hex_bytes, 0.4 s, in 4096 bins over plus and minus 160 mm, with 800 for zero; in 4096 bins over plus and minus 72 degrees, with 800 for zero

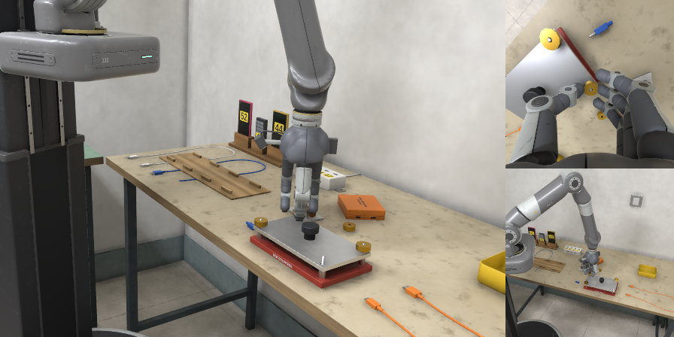R 120 393 1017, 0 100 0, 6 0 100, 22, tips 0 -22 175, 30 18 176, 0 24 178, -30 18 176. Base. Camera 458, 2 30 96, 100 -5 0

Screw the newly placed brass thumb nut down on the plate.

80A80580180280AD33F378008008008007F28018008008008007F2804800800800
